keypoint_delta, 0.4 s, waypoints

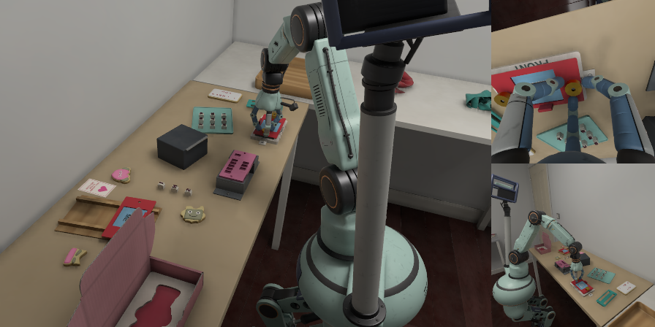R 119 705 1204, -1 100 0, -86 -1 -52, 32, tips 0 -24 147, 21 12 147, -21 12 146. Base. Camera 1595, 4 58 81, 100 -7 0

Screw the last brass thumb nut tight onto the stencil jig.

R499500499460500513542500485t500505500i495497500m504498500 B500500500
